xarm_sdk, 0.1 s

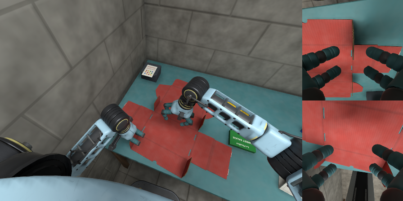R 437 12 969, 1 17 -99, -2 -98 -17, 57, tips 19 -36 119, 19 37 119, -19 37 119, -19 -36 119. L 316 185 928, 15 -3 -99, 19 98 0, 36, tips 19 26 111, 19 -26 111, -19 -27 111, -19 26 111. Base. Head 17 54. Camera 122 26 1512, 57 18 -81, 30 -95 0
right.set_servo_cartesian([436.6, 11.7, 968.8, -170.1, -0.3, -1.1])
right.set_gripper_position(436)
right.move_thumb(18.6, -36.4, 118.6)
right.move_index(18.6, 37.2, 119.4)
right.move_middle(-18.6, 36.9, 119.3)
right.move_ring(-18.6, -36.3, 118.9)
left.set_servo_cartesian([316.3, 184.8, 927.7, -179.8, 9.0, 168.9])
left.set_gripper_position(276)
left.move_thumb(18.6, 26.3, 110.7)
left.move_index(18.6, -26.2, 111.4)
left.move_middle(-18.6, -26.7, 111.2)
left.move_ring(-18.6, 26.3, 110.9)
base.move(0.0, 0.0, 0.0)
head.move(17.4, 53.6)

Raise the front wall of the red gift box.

right.set_servo_cartesian([437.7, 9.4, 968.2, -169.9, -0.3, -1.1])
right.move_index(18.6, 37.0, 119.4)
right.move_middle(-18.6, 37.4, 119.4)
right.move_ring(-18.6, -36.2, 119.0)
left.set_servo_cartesian([317.4, 182.7, 927.8, -179.9, 9.0, 168.9])
left.set_gripper_position(274)
left.move_thumb(18.6, 26.7, 110.7)
left.move_index(18.6, -25.9, 111.2)
left.move_middle(-18.6, -27.2, 111.7)
left.move_ring(-18.6, 26.7, 110.9)
